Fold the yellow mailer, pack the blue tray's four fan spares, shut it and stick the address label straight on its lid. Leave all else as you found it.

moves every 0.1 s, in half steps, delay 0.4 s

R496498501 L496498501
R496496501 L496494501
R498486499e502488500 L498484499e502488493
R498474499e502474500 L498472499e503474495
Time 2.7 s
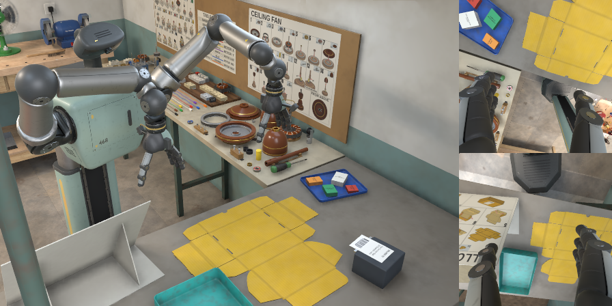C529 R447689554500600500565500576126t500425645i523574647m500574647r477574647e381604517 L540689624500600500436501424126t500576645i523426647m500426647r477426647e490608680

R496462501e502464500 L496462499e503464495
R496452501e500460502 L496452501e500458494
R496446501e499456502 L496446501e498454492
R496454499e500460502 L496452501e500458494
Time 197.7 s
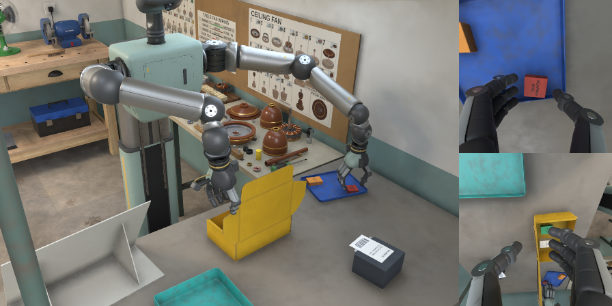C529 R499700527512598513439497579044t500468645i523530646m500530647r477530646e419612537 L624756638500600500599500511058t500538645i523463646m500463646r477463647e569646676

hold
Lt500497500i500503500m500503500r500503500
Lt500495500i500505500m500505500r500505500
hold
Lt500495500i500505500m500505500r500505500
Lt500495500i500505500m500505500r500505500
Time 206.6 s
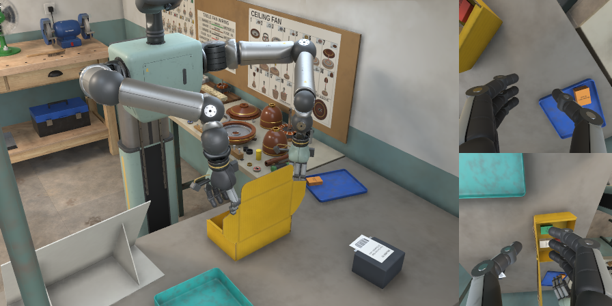C529 R499700527512598513439497579044t500468645i523530646m500530647r477530646e419613537 L570737624499600500513500599056t500537645i523464646m500464647r477464647e570634691

L549502556500476500500
L513498517
hold
L495496497501500498500
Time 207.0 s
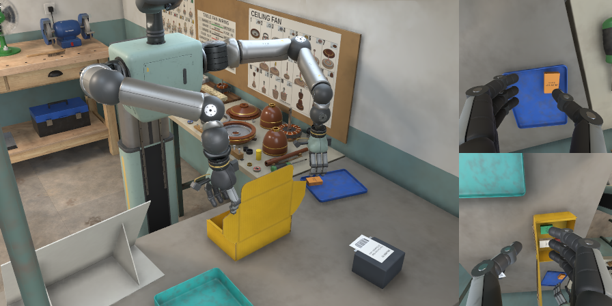C529 R499700527512598513439497579044t500468645i523530646m500530647r477530646e419613537 L587738643500600500484500599056t500537645i523464646m500464647r477464647e568635706

R496498501
hold
L497504503502500501500t500502500i500498500m500499500r500498500
L490532509517500504500m500498500
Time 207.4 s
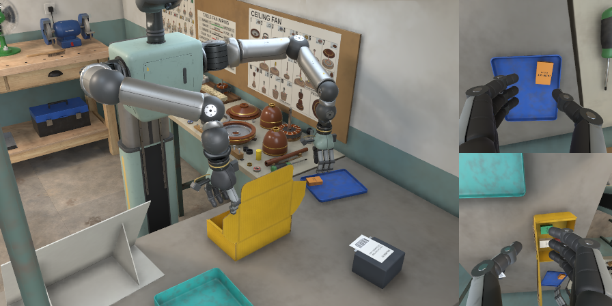C529 R499700526512598513439497579044t500468645i523530646m500530647r477530646e420613537 L591738648500600500477500597056t500537645i523464646m500464647r477464647e567636710

L486560516531500507500
L488568511524500504500m500499500
L495562503
L497546503
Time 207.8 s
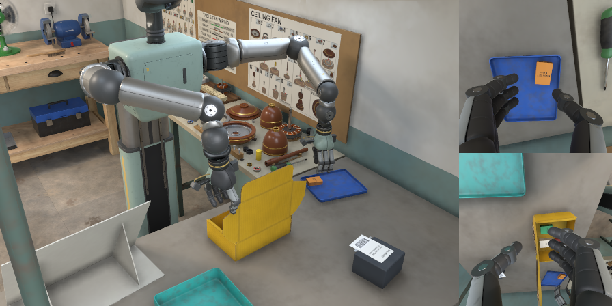C529 R499700527512598513439497579044t500468645i523530646m500530647r477530646e420613537 L590741649499600505477494597057t500538645i523463646m500463647r477463647e568636706

L497528503
L496514501
L498508499
L500502498500500500500
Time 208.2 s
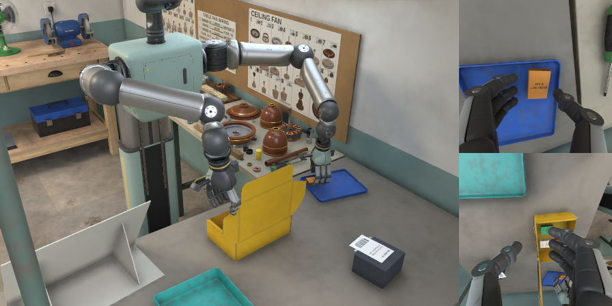C529 R499700526512598513439497579044t500468645i523530646m500530647r477530646e420613537 L589754650496599516477483596059t500539645i523462646m500462647r477462647e570640696

hold
hold
Lm500498500
Lt500498500i500501500m500501500r500501500
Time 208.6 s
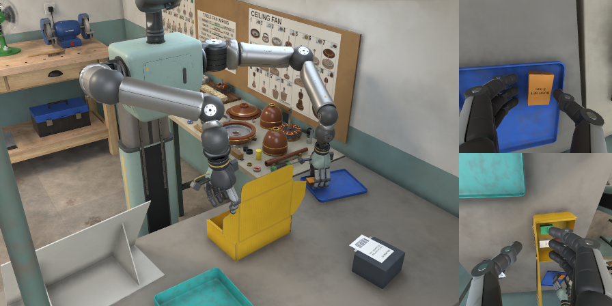C529 R499700527512598513439497579044t500468645i523530646m500530647r477530646e420613537 L589757650497599516477484596058t500539645i523462646m500463646r477464646e570642695

L498502499502500501500t500495500i500505500m500505500r500504500
L499502496
L499502496504500501500t500499500i500500501m500500501r500500501
L497500497506500500500t500496499i500502500m500501500r500502500
L498502499t500491499i500504500m500504500r500504500
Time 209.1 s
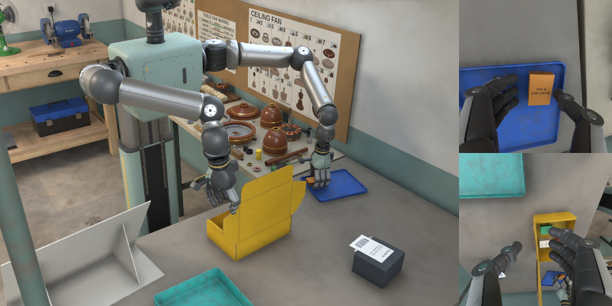C529 R499700527512598513439497579044t500468645i523530646m500530647r477530646e420613537 L589757650496599516477484596055t500538645i523464646m500465646r477465646e570642694

L498502499t500488498i500505499m500505499r500505499
Li500504500m500504500r500504500
Lt500504501i500499501m500498501r500497501
Lt500507501i500497501m500496501r500496501
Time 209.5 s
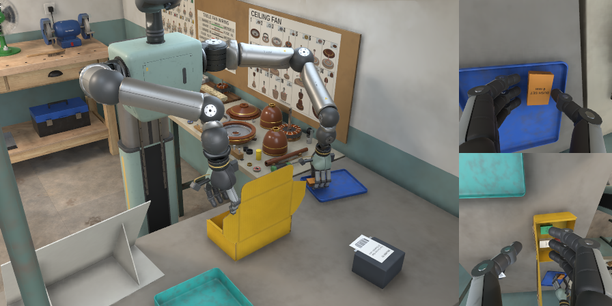C529 R499700527512598513439497579044t500468645i523530646m500530647r477530646e420613537 L590757649496598518477482596047t500533644i523468646m500469646r477469646e570643691

Lt500509502m500495501r500495501
Lt500504501i500497501
Lt500501500i500497501
Lt500498500i500500501m500500501r500500501
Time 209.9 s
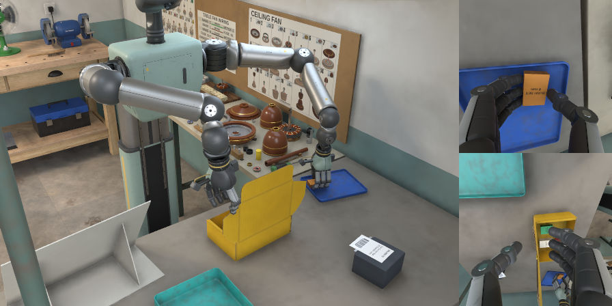C529 R499700527512598513439497579044t500468645i523530646m500530647r477530646e420613537 L590757649496598518477481596042t500530644i523470646m500471646r477471646e570643691

L498504500489500499500t500495500i500504501m500504501r500504501
L498506500478500495500t500495500i500505500m500504500e498496548
L499504502476500494500t500495500i500505500m500505500r500504500
L499500502478500495500t500495500i500505500m500505500r500505500
L498498500487500497500t500499500i500505500r500501500
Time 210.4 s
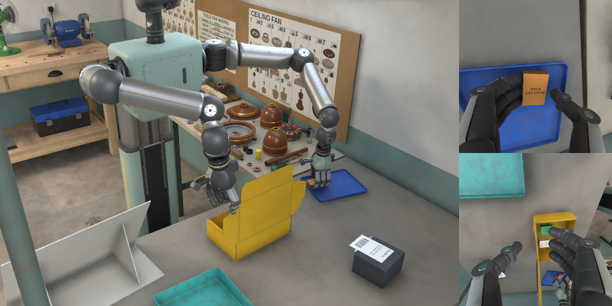C529 R499700527512598513439497579044t500468645i523530646m500530647r477530646e420613537 L590757649496598517477482596045t500534645i523470646m500470646r477470646e570643693

Lt500496499i500501500m500501500r500501500
Lt500490497i500503499m500503499r500504499
Lt500484495i500506498m500506498r500507498
Lt500484496i500507498m500507498
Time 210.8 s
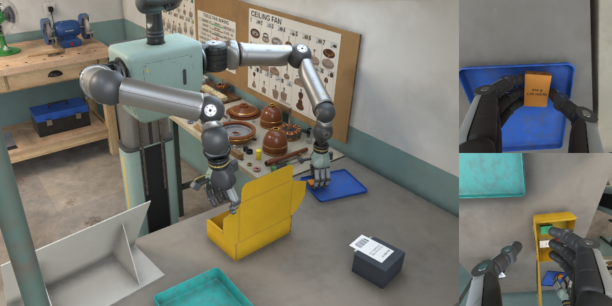C529 R499700527512598513439497579044t500468645i523530646m500530647r477530646e419613537 L590758648500600501477499597037t500530645i523475647m500475647r477475647e568642704

Lt500484496i500509498m500508498r500509498
Lt500485496
hold
hold
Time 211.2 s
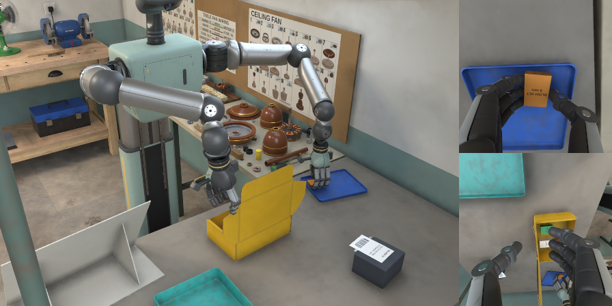C529 R499700527512598513439497579044t500468645i523530646m500530647r477530646e419613537 L590758648500600500477500597035t500528644i523475647m500475647r477475647e568642705

hold
hold
L496498499
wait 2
L498498500
hold
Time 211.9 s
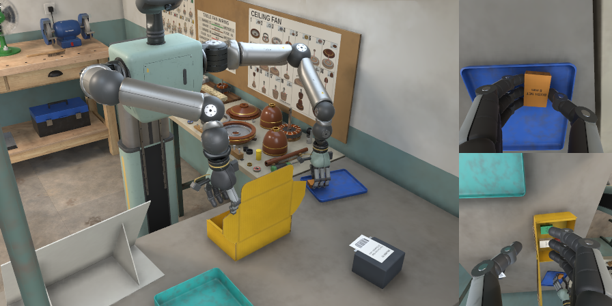C529 R499700527512598513439497579044t500468645i523530646m500530647r477530646e419613537 L590758648500600500477500597035t500528645i523475647m500475647r477475647e568642705

L498486500
L498466500
L494436500500502500500
L488408495500504500500
L466414473500512500500
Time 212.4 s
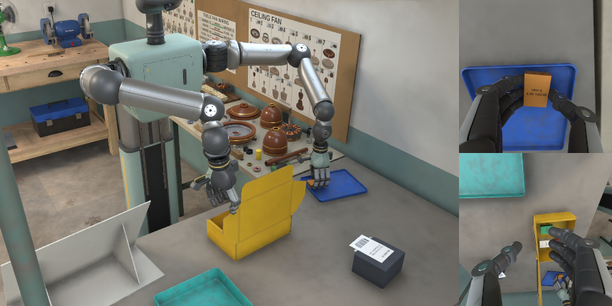C529 R499700527512598513439497579044t500468645i523530646m500530647r477530646e419613537 L590758648500600500477500597035t500528645i523475647m500475647r477475647e568642705

L431450441500526500500e507480461
L409482418502536500500e514486424
L406492413502538500500e516490416
L403492417502538500500e511492413
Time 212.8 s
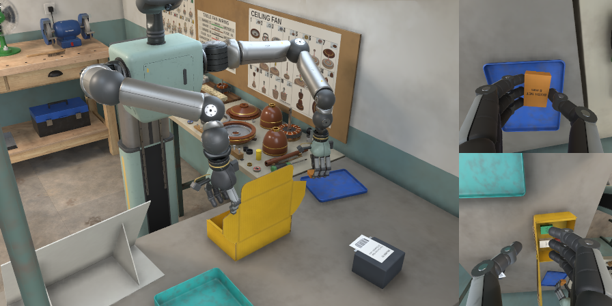C529 R499700527512598513439497579044t500468645i523530646m500530647r477530646e419613537 L587742645500600499481501598035t500528645i523475647m500475647r477475647e567637709

L401488418500538500500e504492404
L403488417500536500500e498494395
L403488417500536500500e491496391
L402490416500538502500e484496389
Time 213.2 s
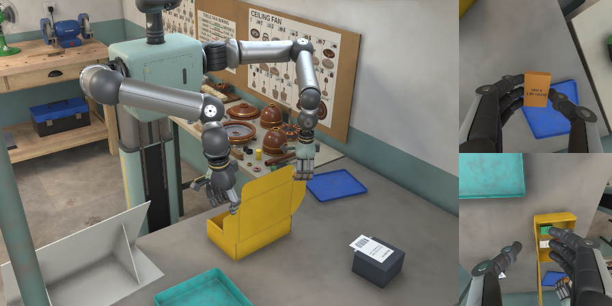C529 R499700526512598513439497579044t500468645i523530646m500530647r477530646e420613537 L567739627501600500509500600035t500528645i523475647m500475647r477475647e570635692

L404490415500538502500e476498389
L404490415498538500500e465494387
L403490417498538500500
L405488419498536500500
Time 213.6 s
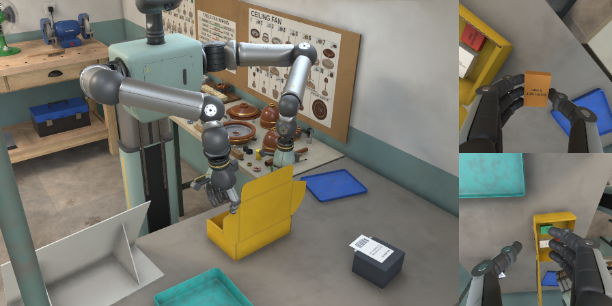C529 R499700527512598513439497579044t500468645i523530646m500530647r477530646e420613537 L546737608500600501537499593035t500528645i523475647m500475647r477475647e569633669

L405490419500536500500
L407492420500536500500
L410498422500534500500e429498409
L430522435498524500500e431512425
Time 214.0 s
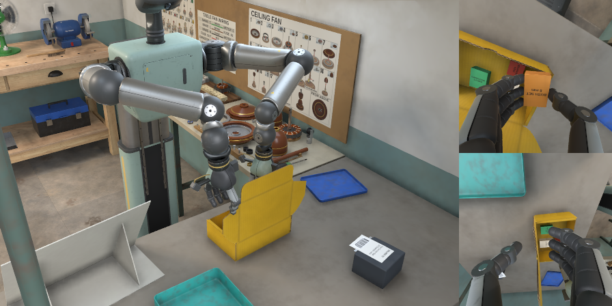C529 R499700527512598513439497579044t500468645i523530646m500530647r477530646e419613537 L525735588500600500562500579035t500528645i523475647m500475647r477475647e560632645

L456554456498512500500
L480578476
L496588493
L502578501
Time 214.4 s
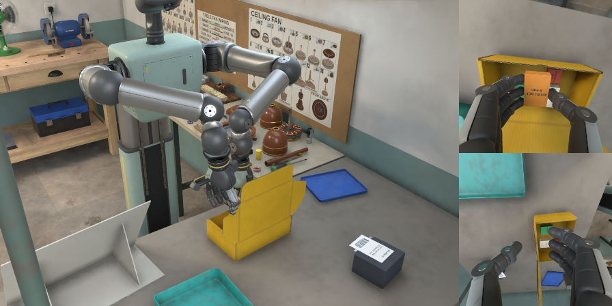C529 R499700526512598513439497579044t500468645i523530646m500530647r477530646e419613537 L508735573500600500578500563035t500528645i523475647m500475647r477475647e549632629

L501550504
L499526504
L499514502
L500508502
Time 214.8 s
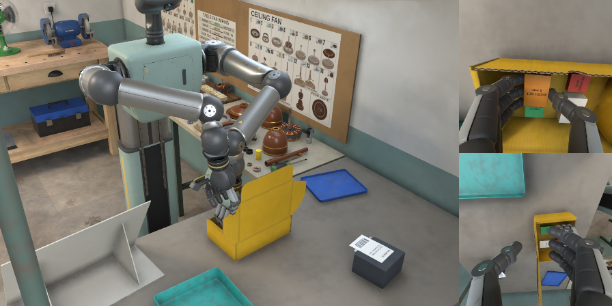C529 R499700526512598513439497579044t500468645i523530646m500530647r477530646e419613537 L505754568500600500580500560035t500528645i523475647m500475647r477475647e540645621

hold
hold
hold
hold
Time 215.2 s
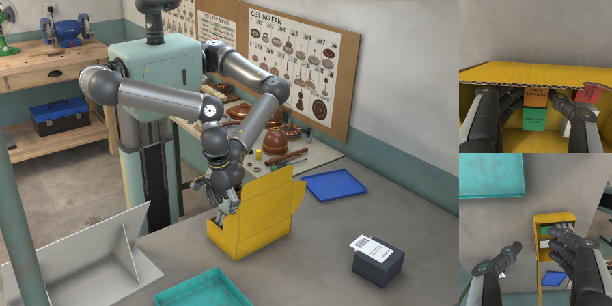C529 R499700526512598513439497579044t500468645i523530646m500530647r477530646e419613537 L505759568500600500580500560035t500528645i523475647m500475647r477475647e539648621

hold
L501498504
Lt500486496i500509497m500509497
L501498504
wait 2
Lt500489497i500507498m500506498r500506498
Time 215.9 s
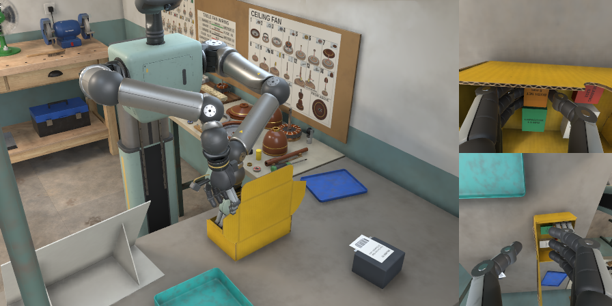C529 R499700526512598513439497579044t500468645i523530646m500530647r477530646e419613537 L505759568500600500580500560035t500528645i523475647m500475647r477475647e540648621

Lt500496499i500502499m500502499r500502499
Lt500501500i500499500m500499500r500499500
hold
Lt500501500i500499500m500499500r500499500
Li500499500m500499500r500499500
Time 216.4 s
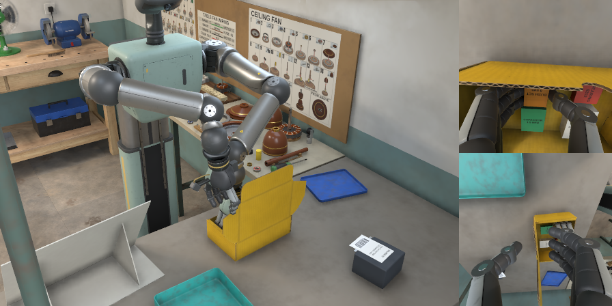C529 R499700526512598513439497579044t500468645i523530646m500530647r477530646e419613537 L505759568500600500580500560035t500528645i523476646m500475646r477475647e540648621

Lt500503500i500497500m500497500r500497500
Lt500507500i500492500m500493500r500492500
Li500493500r500493500
Lt500504500
Lt500501500
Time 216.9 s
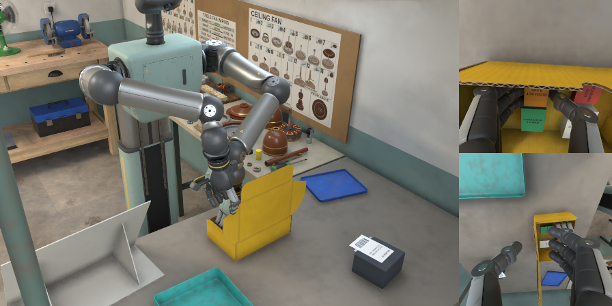C529 R499700526512598513439497579044t500468645i523530646m500530647r477530646e419613537 L505759568500600500580500560039t500530645i523474647m500473646r477473647e540648621

hold
Lm500499500
hold
hold
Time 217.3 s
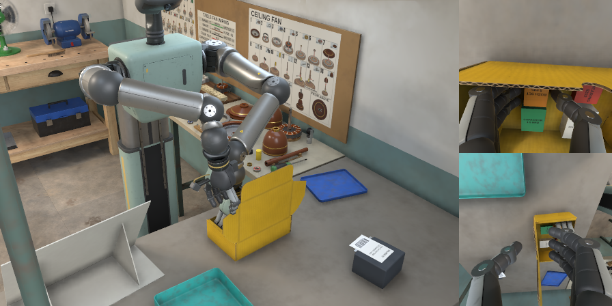C529 R499700526512598513439497579044t500468645i523530646m500530647r477530646e419613537 L505759568500600500580500560052t500536645i523466647m500466646r477466647e540648621

hold
L502446508t500497500i500503500m500503500r500504500e509462502
L507396513t500498500i500501500m500501500r500501500
L525388500t500493499i500504500m500504500r500504500
L545400491502504500500t500498500i500502500m500502500r500502500
L564414500502522500500t500497500i500502500r500503500
L575428520500544500500t500492499i500505499m500505499r500505499
L579436542500562500500t500500501i500501500m500501500r500501500e540438558
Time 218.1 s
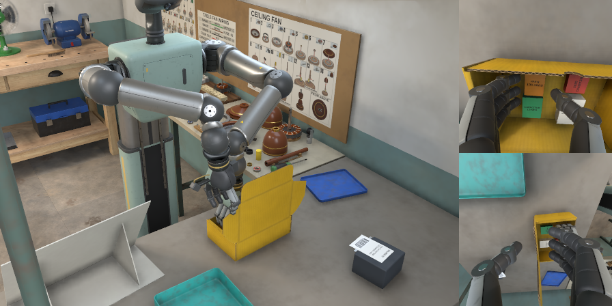C529 R499700526512598513439497579044t500468645i523530646m500530647r477530646e419613537 L506745569500600499580500560049t500534645i523468647m500468646r477468647e544637624

L580438556500572500500t500501500r500499500
L579440558500574500500
L577440553502576500500t500502500i500499500
L572442533502576500500
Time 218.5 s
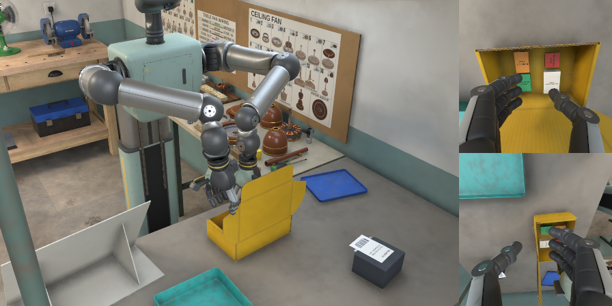C529 R499700526512598513439497579044t500468645i523530646m500530647r477530646e419613537 L521727571500600500592500540040t500529644i523471646m500471646r477472646e551624634

L569440511500578500500e499452529
L566442502500576500500
L567442497498576500500
L573466479487566514500
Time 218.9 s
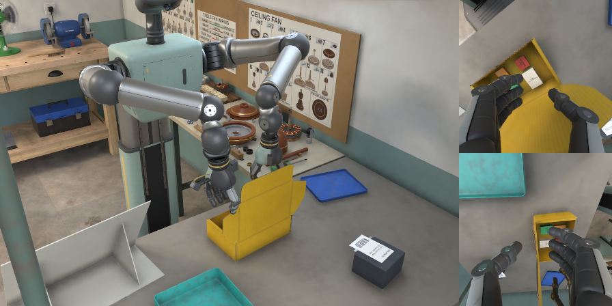C529 R499700527512598513439497579044t500468645i523530646m500530647r477530646e419613537 L538714582500600500599500485043t500531645i523471647m500471646r477470647e558613649

L579486461480554526500
L555500474484532519500
L518500491493512506500
hold
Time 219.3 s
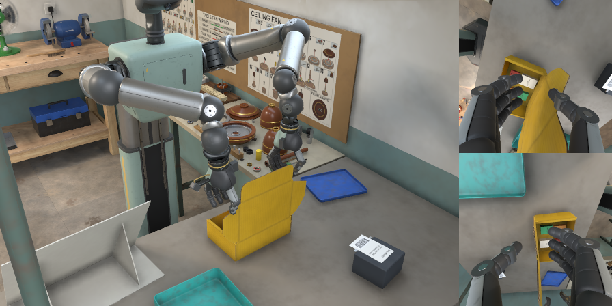C529 R499700526512598513439497579044t500468645i523530646m500530647r477530646e419613537 L553702582498600498575501434043t500531645i523470646m500471646r477470647e558606655

L492496502
R496502501t500502500i500498500m500498500r500499500 L496500501t500499500i500501500m500501500r500502500
R502522501502500501500t500505500i500495500m500495500r500496500 L497522495502500501500t500495500i500505500m500505500r500505500
R509544502m500495500 L497544488505500505500
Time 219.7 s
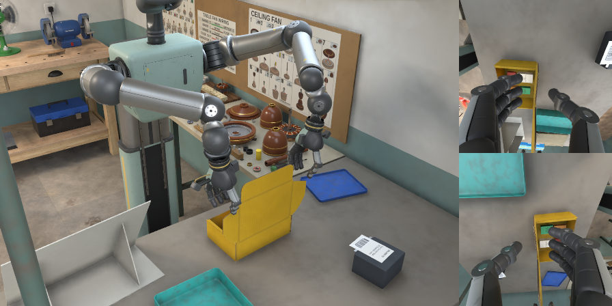C529 R500700527512598513439497579044t500468645i523530646m500530647r477530646e419613537 L563702577485598491560502420043t500531645i523470646m500471646r477470647e559608655

R509558504502498501500t500505500i500495500m500495500r500496500 L495556489i500505500m500505500r500505500
R506556507t500505500i500495500m500495500r500496500 L492554494t500496500i500505500m500505500r500505500
R501544510t500505500i500495500m500495500r500496500 L489544499t500496500i500505500m500504500r500505500
R501532510t500505500i500495500m500495500r500496500 L488532503t500496500i500505500m500504500r500505500
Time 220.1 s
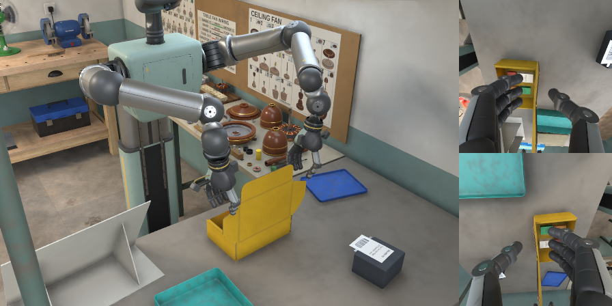C529 R499702527512598514439496579042t500469645i523528646m500528647r477529646e420614537 L562704577485599492560503420041t500530645i523471646m500472646r477472647e559609654

R500520506t500505500i500495500m500495500r500496500 L492518502t500496500i500505500m500504500r500505500
R499510502t500505500i500495500m500495500r500496501 L496508501t500496500i500505500m500504500r500505500
Rt500505500i500495500m500495500r500496501 Lt500496500i500505500m500504500r500505500
Rt500505500i500495500m500495500r500496500 Lt500496500i500505500m500504500r500505500
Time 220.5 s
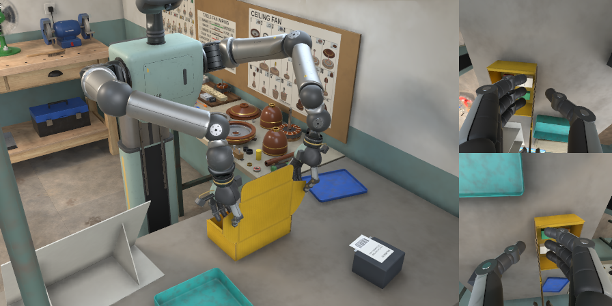C529 R502715528511598515439494579029t500476645i523522646m500522647r477524646e424622537 L561717575483598494560505420029t500525645i523478646m500478646r477478647e559617649

Rt500505500i500495500m500495500r500494500 Lt500496500i500505500m500504500r500505500
Rt500505500i500495500m500495500r500494500 Lt500496500i500505500m500504500r500505500
Rt500505500i500495500m500495500r500495500 Lt500496500i500505500m500504500r500505500
Rt500505500i500495500m500494500r500494500 Lt500496500i500505500m500504500r500505500
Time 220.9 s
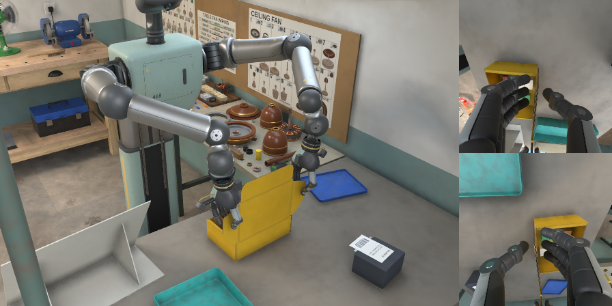C529 R502717528511598515439495579018t500481645i523516646m500516647r477519647e424623537 L561719575483598494560505420020t500520645i523484646m500483646r477484647e559618649

Rt500505500i500495500m500494500r500494500 Lt500496500i500505500m500505500r500505500
Rt500505500i500495500m500497500r500494500 Lt500496500i500505500m500505500r500505500
Rt500505500i500496500m500500499r500494500 Lt500496500i500504500m500505500r500504500
Rt500503499i500498499m500497499r500498499 Lt500496500i500503500m500505500r500503500
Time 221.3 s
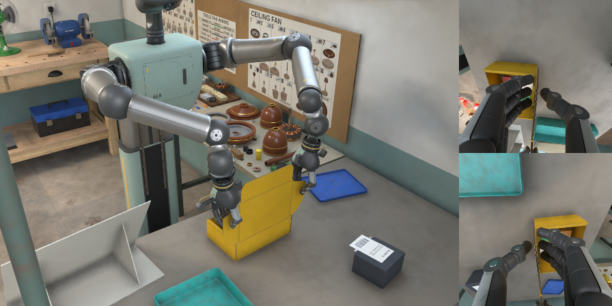C529 R502717528511598515439495579007t500486645i523511647m500511647r477513647e424623537 L561719575483598493560505420012t500516645i523490647m500487646r477490647e559618649

Rt500511495i500495497m500492497r500494497 Lt500497499i500502499m500501499r500502499
Rt500518490i500490495m500488495r500490495 Lt500490495i500506497m500504498r500506497
Rt500520488i500489495m500487495r500489495 L496500501t500482491i500510495m500508496r500511495
Rt500521488i500489495r500489495 Lt500480489i500511494m500509495r500512494
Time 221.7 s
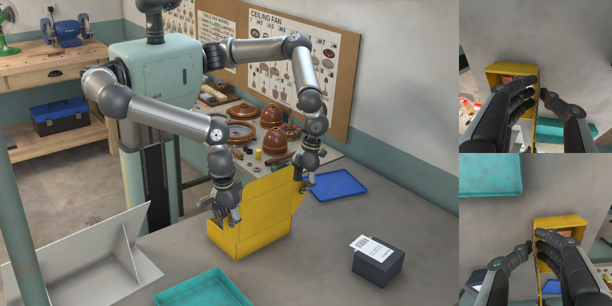C529 R502717528511598515439495579001t500490645i523507647m500508647r477508648e424623537 L561719575483598493560505420003t500513645i523494647m500492647r477494647e559618649

Rt500520489m500487495r500489495 L496498501i500512495m500509496
hold
Rm500487494 Lr500512495
hold
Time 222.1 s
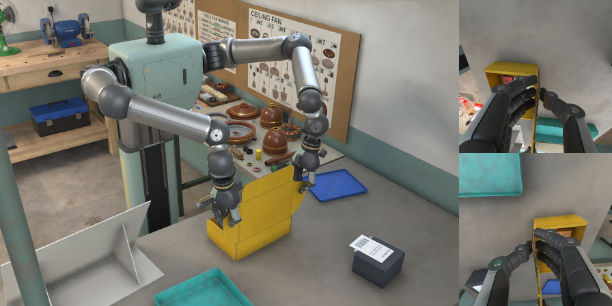C529 R502717528511598515439495579000t500491644i523506646m500506647r477507646e424623537 L561719575483598494560505420000t500511644i523495646m500495646r477495646e559618649

R495498505498508500500 L495498503500492500500
R492498510498524499500 L492496508500478498500
R490498517498538499500 L487496514499462496500e512504524
R487496522496552499500 L481496515497448497500e514502531
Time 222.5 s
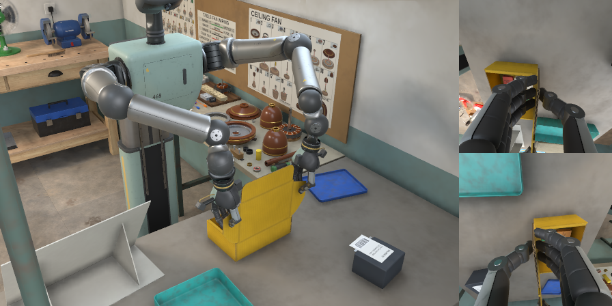C529 R502717528511598515439495579000t500491644i523506646m500506647r477507646e424623537 L561719575483598494560505420000t500510644i523495646m500495645r477495646e559618649

R488498528494564500500 L477496516497438495500
R491498531495570497500e482510492 L473498517497430495500
R496500532495574497500 L470500514497424497500
R498500532495576497500 L469500510495424497500
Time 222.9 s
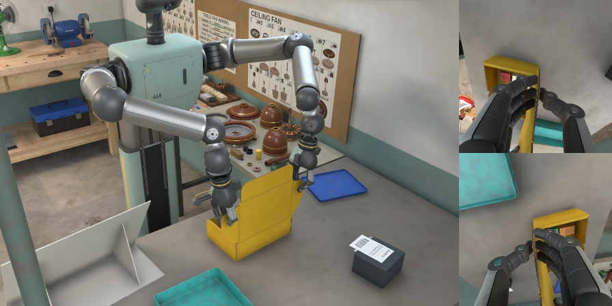C529 R500717531514599509462497593000t500491644i523505646m500506647r477507646e419624534 L559719577488599489580503440000t500510644i523496646m500495645r477495647e562618655

R502500531497576495500 L468500506495424497500
R505500530497576495500 L468500502496424499500
R507500527497574495500e536496513 L468500498496426499500e494506475
R511502526499572494500e546480519 L470502497496428499500e486504462
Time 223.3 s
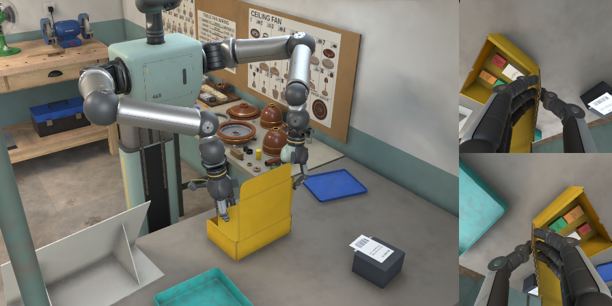C529 R499717537517598496516501599000t500491644i523505646m500506647r477507646e415626533 L553719579499598482599499490000t500511644i523497646m500495645r477495647e565621661

R512500524499566494500e547474523 L474502494496434499500e486504460
R511500518499556494500e542486520 L478500493494444500500
R503502518494540491500e526498512 L479504499491460496500
R491510521484518486500 L481512513482482488500i500510495m500507497r500512494
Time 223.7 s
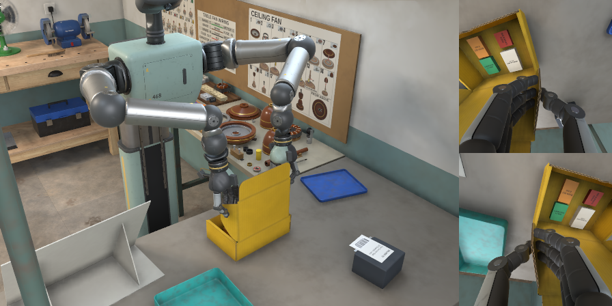C529 R501718542516598485567500574000t500491644i523505646m500506647r477507646e421626535 L547719579511598481589499546000t500511644i523497646m500495645r477495647e564622657

R482516525477504481500 L479516522477498481500
R478518526473498482500 L480520526474504480500
R479520524473494482500 L482524525474506480500
R479524524470492481500 L484528525473508476500
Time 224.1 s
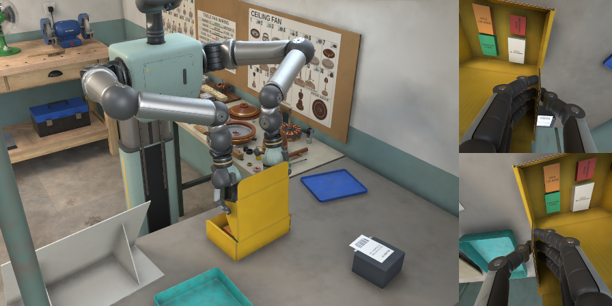C529 R502719546517595475586498551000t500491644i523505646m500506647r477507646e426624538 L544720579521595477572502570000t500511644i523497646m500496645r477495647e563624655

R481526521468490481500e535512516 L486530524475508475500
R482526519469490483500e555502529 L487532522476508477500
R484524517473492484500e568502539 L488530519478508479500
R487522514476496487500e570504546 L490526517482506480500
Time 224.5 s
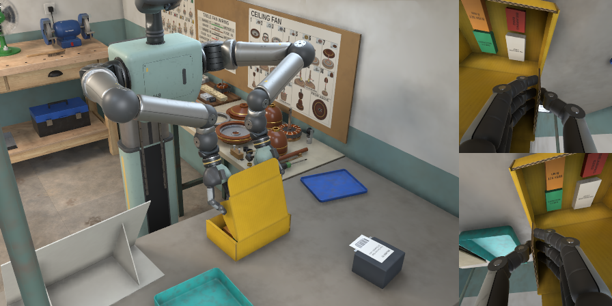C529 R497723551532584457584496554000t500491644i523505646m500506647r477507646e428627538 L540724584534584458574503567000t500511644i523497646m500496645r477495647e565629658

R492514510483496492500e558502541 L492520510488504485500
L495512505494502493500
hold
hold
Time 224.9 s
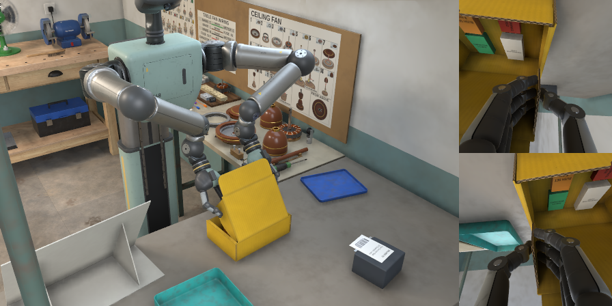C529 R494728554544570443580498559000t500491644i523505646m500506647r477507646e441627546 L538729588544570443578502562000t500511644i523496646m500495645r477495647e565637658

L493504504502498500500t500485493i500508497m500505498r500510496
R498498500 L490502509t500495498i500503499m500502499r500503499
L490498511502498500500t500501500i500500499m500499500r500499500
L489492513i500500499
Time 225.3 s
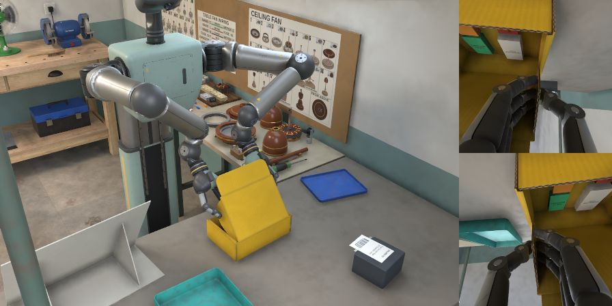C529 R494729554546567442580498560000t500491644i523505646m500506647r477507646e444627548 L538730589545566441579502562000t500511644i523496646m500495645r477495646e566638658

L479482522507500504500i500499500m500499500e491496480
Rt500521488i500491496 L473470532515500509500t500500499i500499500r500499499e489470474
L469462539524500514500t500502499i500497500m500497500r500497500e499460494
L468462545532502521500t500507500i500491500m500491500r500491500e512462532
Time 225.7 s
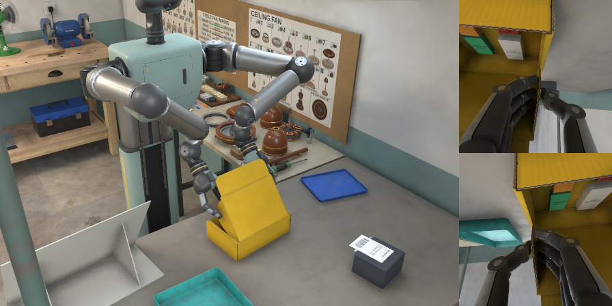C529 R494729554546567442580499560000t500491644i523505646m500506647r477507646e444627548 L536729591546567442578502563001t500513644i523495646m500494646r477494647e565642656

L489476538527516516500t500512500i500486500m500487500r500487500e531482589
L515488525515532509500t500513501i500485501m500485501r500485500e540504642
L529492517508540506500t500513501i500485501m500486501r500486500
L533492516508546506500i500489500m500489500r500490500
